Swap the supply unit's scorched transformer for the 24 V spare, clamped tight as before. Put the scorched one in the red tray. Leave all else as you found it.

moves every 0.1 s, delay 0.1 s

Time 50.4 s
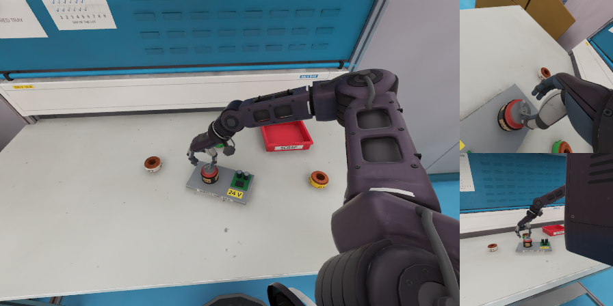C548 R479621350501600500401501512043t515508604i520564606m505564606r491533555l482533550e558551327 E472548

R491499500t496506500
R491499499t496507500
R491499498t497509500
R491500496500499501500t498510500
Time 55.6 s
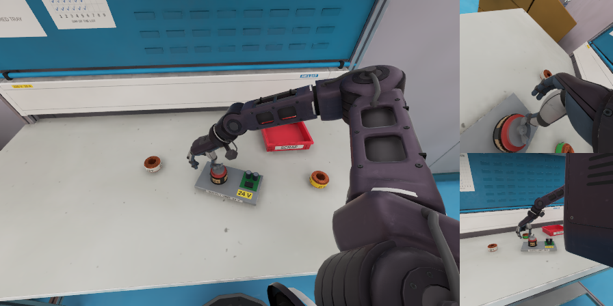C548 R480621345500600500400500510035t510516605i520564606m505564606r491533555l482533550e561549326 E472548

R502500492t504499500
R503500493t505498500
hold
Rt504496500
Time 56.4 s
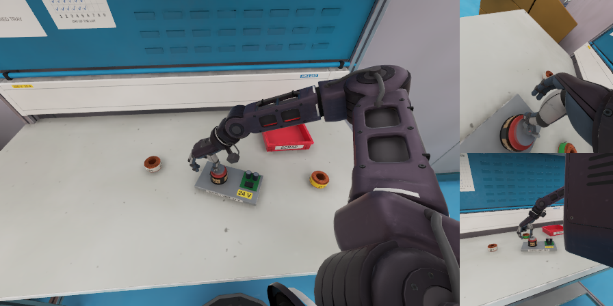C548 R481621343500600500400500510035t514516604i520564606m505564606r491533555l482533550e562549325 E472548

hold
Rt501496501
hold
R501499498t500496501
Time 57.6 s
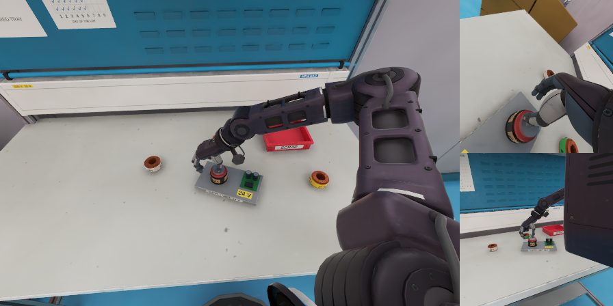C548 R485621342500600500400500510036t513515605i520564606m505564606r491533555l482533550e566549324 E472548

R506499502t499497500
R505499503t498497500
R504500504
R503500505
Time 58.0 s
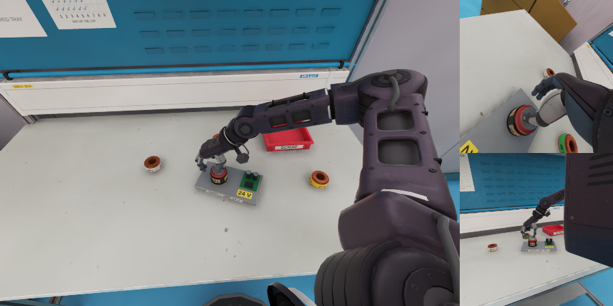C548 R487621343500600500401500510036t514515605i520564606m505564606r491533555l482533550e567550323 E472548

R502500505
R501499505t497497500e500498500
R500499506e498498501
R499500506
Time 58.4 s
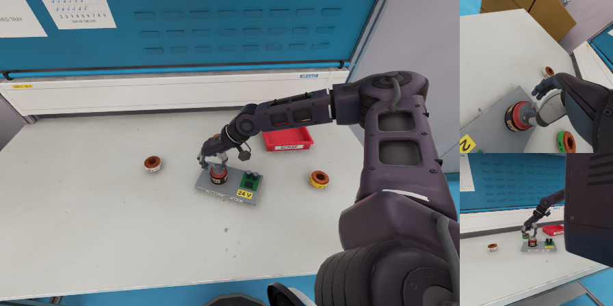C548 R488621346500600500401500510036t514515605i520564606m505564606r491533555l482533550e567550323 E472548

R498500506t496497500
R497500506
R496499505t495498500
R495499505t494499499
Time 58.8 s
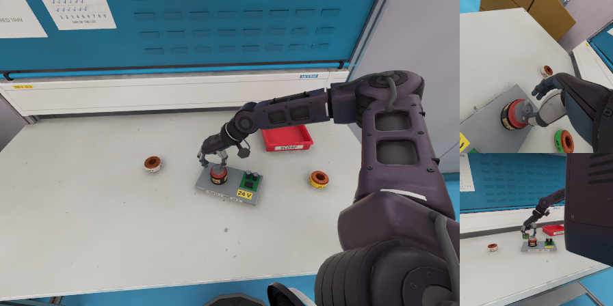C548 R487621348500600500401500510038t515513605i520564606m505564606r491533555l482533550e566550324 E472548

R495500504
R494500504t493501499
R493499503
R492499502t493504500
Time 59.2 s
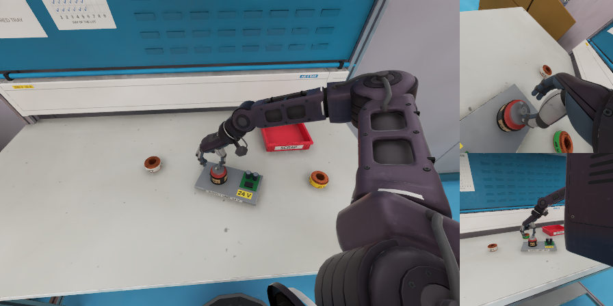C548 R486621349500600500401500510040t514511604i520564606m505564606r491533555l482533550e564551325 E472548

R492499501
R491499500t494507499
R491499499t495508499
R491499497t496509499
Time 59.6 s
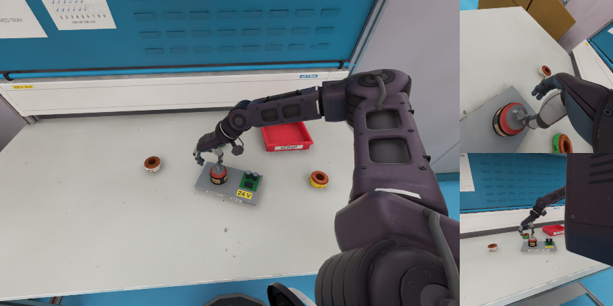C548 R483621349500600500401500510041t510510605i520564606m505564606r491533555l482533550e562550326 E472548

R492499496t498509499
R492499495t500510499
R493499494t502510499
R494499493
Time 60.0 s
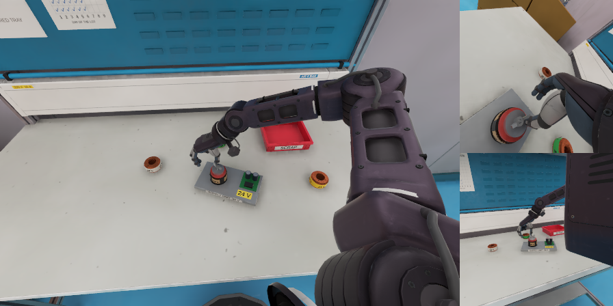C548 R481621348500600500401500510038t507513604i520564606m505564606r491533555l482533550e560550326 E472548

R495499492t504508500
R496499491t505507500
R498499490t506504500
R500499491t506503500
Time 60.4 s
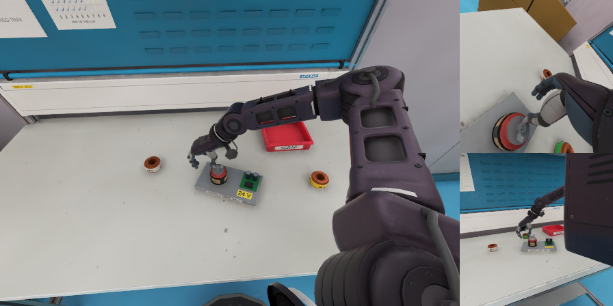C548 R480621346500600500400500510032t509519604i520564606m505564606r491533555l482533550e560549326 E472548

R502499492t506501500e502497499
R504500493t505498501e504496498
Rt503495501
Rt501493501
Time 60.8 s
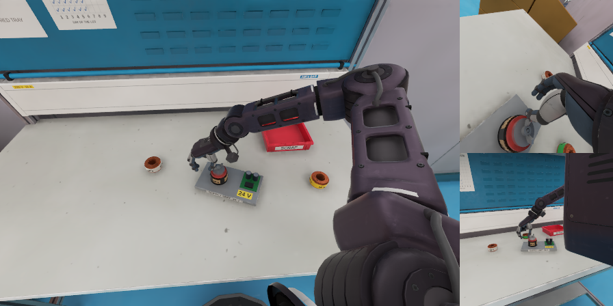C548 R481621343500600500400500510028t515523604i520564606m505564606r491533555l482533550e562548326 E472548

Rt499493501
Rt498492501
Rt497492500
R501500497t496492500
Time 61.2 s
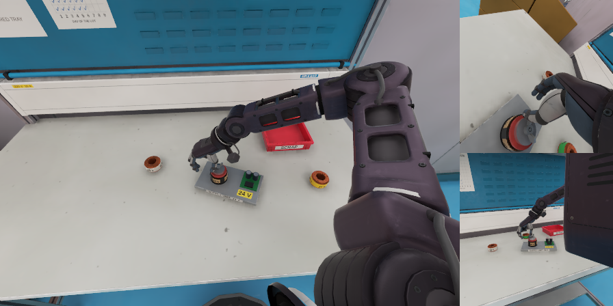C548 R481621343500600500401500510033t516518605i520564606m505564606r491533555l482533550e562548326 E472548

R503500494t496493500
R505499493t496495500e508505497
R508499495t499501500e513507495
R510499499t500503500e512507495
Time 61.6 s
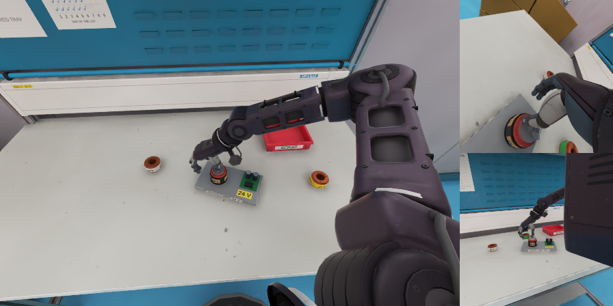C548 R483621341500600500401500510040t512511605i520564606m505564606r491533555l482533550e564549324 E472548

R511500503
R509500506t500502500
R507500508
R504499508
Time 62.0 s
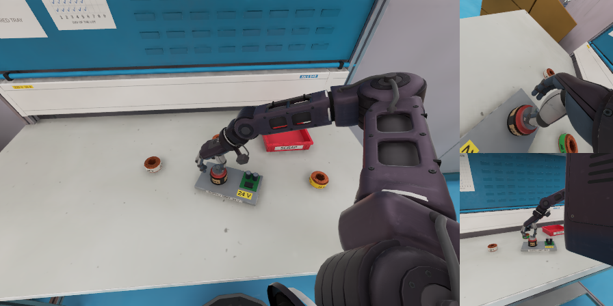C548 R487621344500600500401500510037t512514605i520564606m505564606r491533555l482533550e568551323 E472548

R502499506
R501499505
R499500505
R498500505
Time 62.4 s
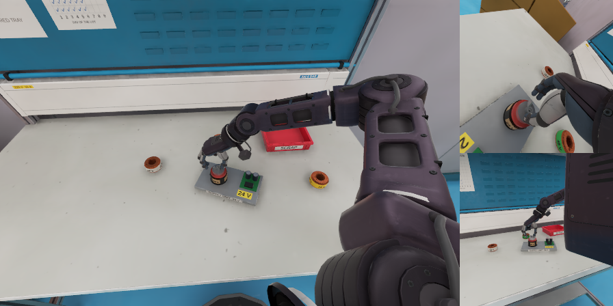C548 R488621346500600500400500510037t513514605i520564606m505564606r491533555l482533550e568551323 E472548

R497500505
R496499504
R495499504t497502500
R495499504
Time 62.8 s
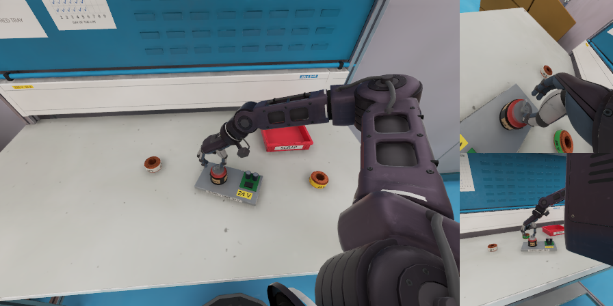C548 R487621348500600500401500510039t515512605i520564606m505564606r491533555l482533550e566552324 E472548

R494500504t497504500
R493500502t496505499
R492500501
R492500501t496506499
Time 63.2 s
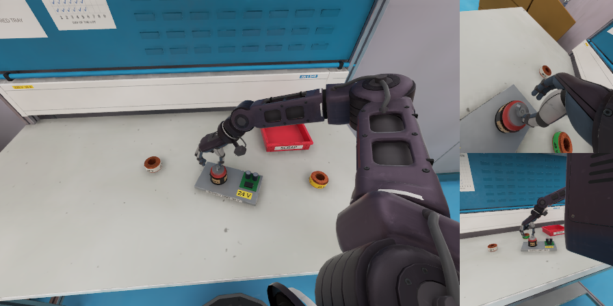C548 R485621349500600500401500510040t513511605i520564606m505564606r491533555l482533550e564552325 E472548

R492499500t497508499
R492499498t497509499
R492499497t498510499
R493499496t499510499
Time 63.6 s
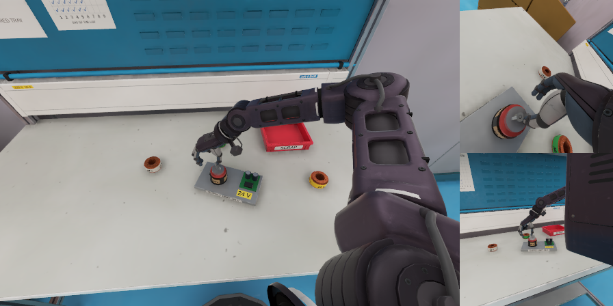C548 R482621349500600500401500510040t511511605i520564606m505564606r491533555l482533550e562552325 E472548

R493499495t500511499
R494499494t501511499
R494499494t502511499
R495499493t503510499
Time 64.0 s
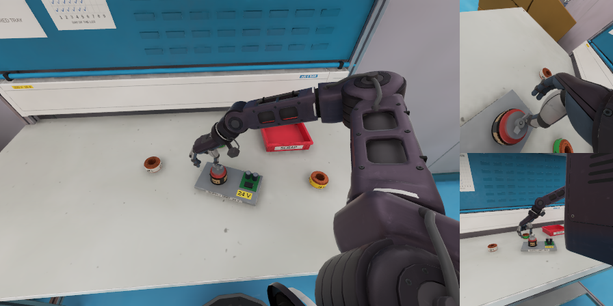C548 R481621347500600500400500510036t509515604i520564606m505564606r491533555l482533550e561551326 E472548

R496499492t504509499
R499499491t505505499
R501499491t505502500e502496499
R502500492t505498501
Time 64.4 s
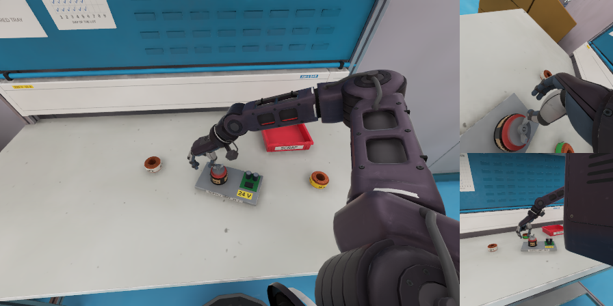C548 R481621345500600500400500510026t512525603i520564606m505564606r491533555l482533550e562550326 E472548

R504500494t503495501
R504500496t502493501
Rt500492501
Rt499494501
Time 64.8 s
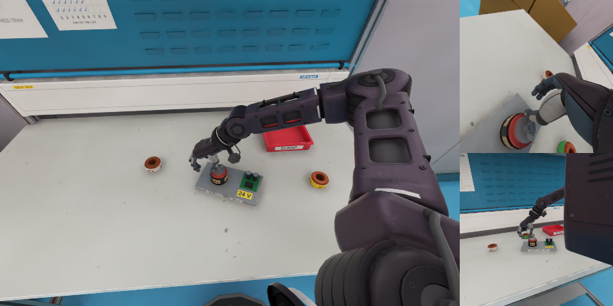C548 R482621343500600500400500510033t515519604i520564606m505564606r491533555l482533550e563550325 E472548

Rt498496501
Rt498498500
hold
R502500497
R505500495
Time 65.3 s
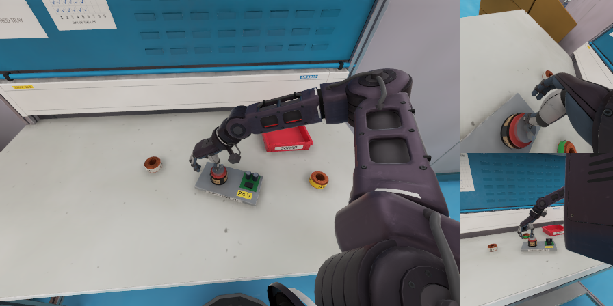C548 R482621343500600500400500510036t513515604i520564606m505564606r491533555l482533550e563550325 E472548

R509500496
R512499498
R511499502
R509499506
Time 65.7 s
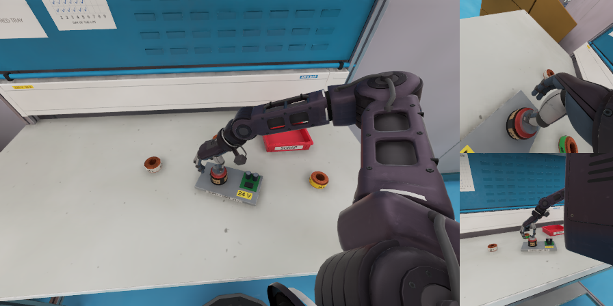C548 R486621343500600500400500510036t513515604i520564606m505564606r491533555l482533550e567551323 E472548

R505500508
R502500506
R500500506
R499499505
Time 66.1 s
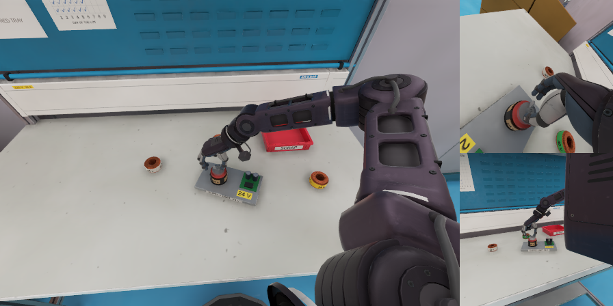C548 R488621346500600500401500510037t514515604i520564606m505564606r491533555l482533550e568551323 E472548

R498499505
R497500506t497501500
R496500506t496501500
R495499505t495502500
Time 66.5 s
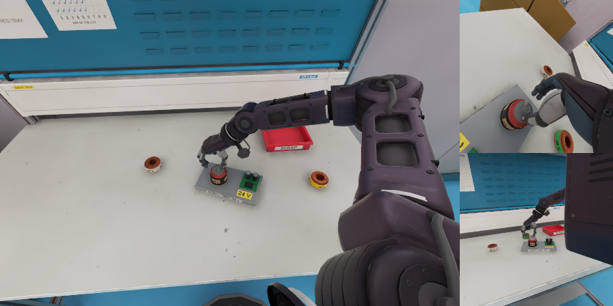C548 R487621348500600500401500510038t516513605i520564606m505564606r491533555l482533550e566552324 E472548

R494499504
R493500504t494504500
R493500503t494505499
R492500502t494506499
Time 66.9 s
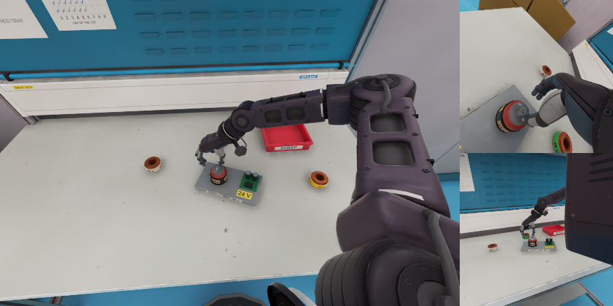C548 R485621349500600500401500510040t514511605i520564606m505564606r491533555l482533550e564552325 E472548

R492500500t494507499
R492500499t495508499
R492499497t496509499
R493499496e494495502
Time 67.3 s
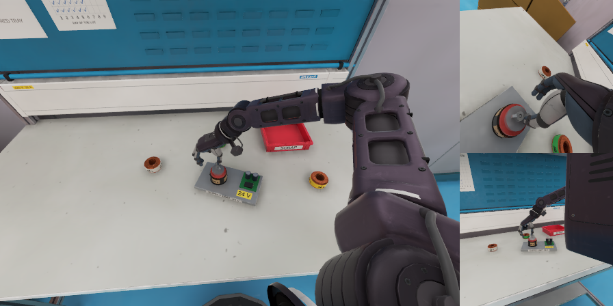C548 R483621349500600500401500510040t510511605i520564606m505564606r491533555l482533550e562552325 E472548

Rt499510499e497495501
R496499498
Rt502510499
Rt503509499
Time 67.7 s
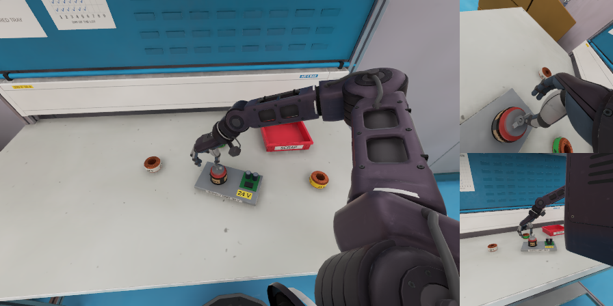C548 R482621348500600500401500510037t508514604i520564606m505564606r491533555l482533550e561550326 E472548

hold
Rt504508499
hold
Rt504506499
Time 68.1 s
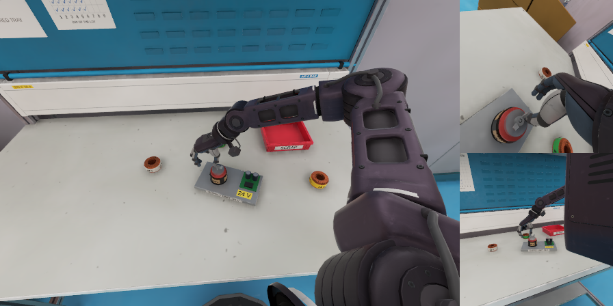C548 R482621348500600500400500510034t510517604i520564606m505564606r491533555l482533550e561550326 E472548

hold
Rt504505499
Rt504504499
hold
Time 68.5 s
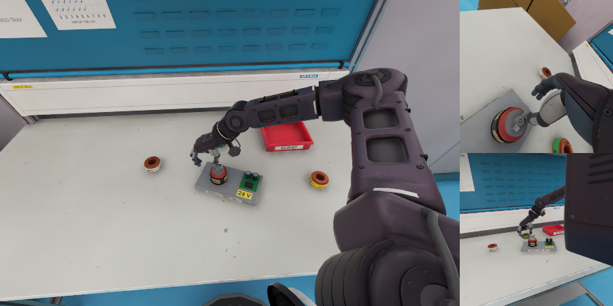C548 R482621348500600500400500510034t512517604i520564606m505564606r491533555l482533550e561550326 E472548

Rt503503500
hold
Rt503502500
R495499501
R492499503
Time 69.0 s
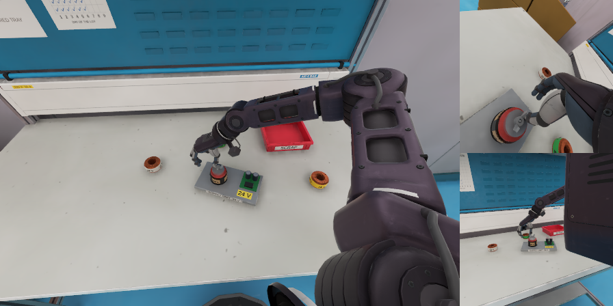C548 R481621349500600500400500510035t513516604i520564606m505564606r491533555l482533550e561550326 E472548

R488499501t502502500
R488499496t499498501
R492499490t498497501
R497500485t498497500
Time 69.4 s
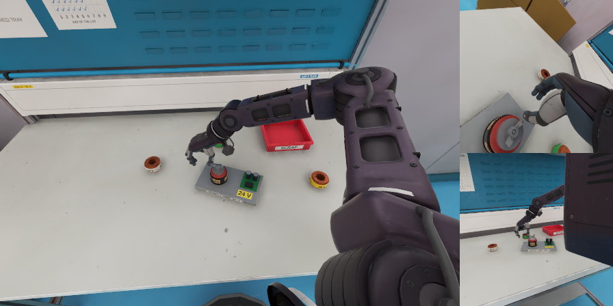C548 R478621348500600500400500510035t514516605i520564606m505564606r491533555l482533550e558550327 E472548

R504500484
R510499485
R515499489
R516499492
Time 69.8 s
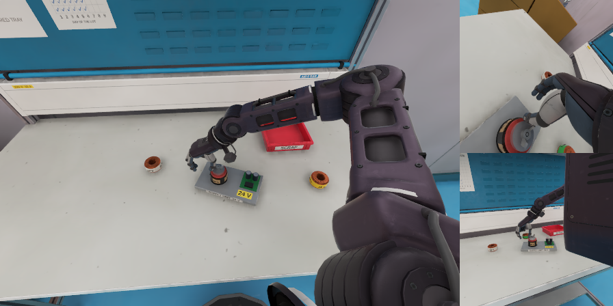C548 R481621343500600500401500510036t513515604i520564606m505564606r491533555l482533550e562549325 E472548

R515500497
R513500500
R510500503
R507499504
